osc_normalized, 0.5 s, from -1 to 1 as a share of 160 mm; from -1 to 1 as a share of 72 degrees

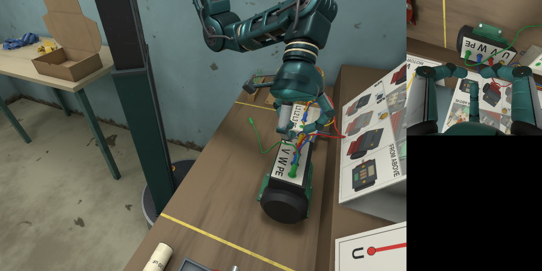R 264 -457 1017, 13 -18 -98, 76 65 -2, 29, tips 0 -23 136, 19 11 136, -20 11 137. Base. Camera 14 -813 1355, 9 75 -65, 99 -16 -5

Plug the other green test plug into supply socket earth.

[0.079, 0.676, -0.246, -0.124, -0.236, -0.069, 0.61, 0.000, 0.000, 0.000, 0.000, 0.000, 0.000, 0.000, 0.000, 0.000, 0.000, 0.000, 0.000]
